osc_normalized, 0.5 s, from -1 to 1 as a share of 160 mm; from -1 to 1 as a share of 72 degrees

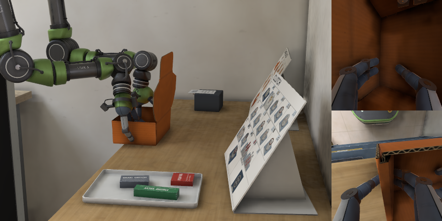R 449 -23 910, 20 14 -97, -2 99 14, 22, tips 0 -18 144, 12 21 146, -12 20 146. L 490 126 913, 48 -26 -84, -86 6 -51, 36, tips 0 28 145, 12 -25 147, -12 -26 146. Base. Camera 904 -1536 1367, -21 95 -23, 98 22 -1

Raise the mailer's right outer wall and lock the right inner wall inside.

[-0.005, -0.023, 0.009, 0.179, -0.005, 0.026, 1.00, 0.000, 0.029, -0.008, 0.000, -0.040, -0.013, 0.000, -0.036, -0.006, -0.004, 0.000, -0.003, 0.000, 0.000, 0.000, 0.27, 0.000, -0.001, 0.000, 0.000, 0.000, 0.000, 0.000, 0.004, 0.007, 0.000, 0.000, 0.000]
